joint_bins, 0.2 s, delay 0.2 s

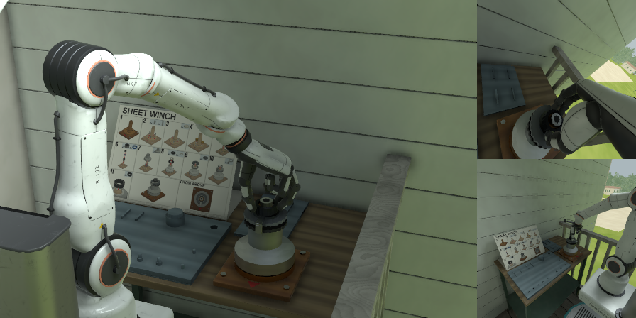R joints 17 -3 125 -50 38 56, 529 -208 200, 1 0 -100, 60 -80 0, 49, tips 21 31 177, 34 102 178, 8 101 178, -15 60 80, -31 59 73. Torso joints 500. Base. Camera -803 -580 952, 86 29 -42, 32 -95 1

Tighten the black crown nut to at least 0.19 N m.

117 151 101 117 192 166 64 128 128 128 128 128 128 128 128 128 128 128 128 128 128 128 128 128 128 128
